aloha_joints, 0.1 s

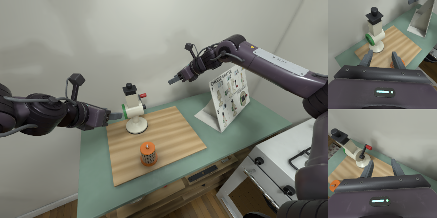R joints 103 60 -93 85 -49 16 -95, 676 -249 280, 58 49 -65, 64 -76 0, 52. L joints 115 54 -98 126 -50 -10 -55, 514 48 281, 58 -49 -65, -64 -77 0, 56. Torso joints 780. Base. Camera 136 -27 599, 71 -23 -66, -30 -95 0
[2.003, 0.945, -1.712, 2.206, -0.866, -0.167, -0.967, 0.51, 1.802, 1.046, -1.617, 1.488, -0.862, 0.272, -1.667, 0.47, 0.780, 0.000, 0.000, 0.000]

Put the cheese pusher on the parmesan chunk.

done
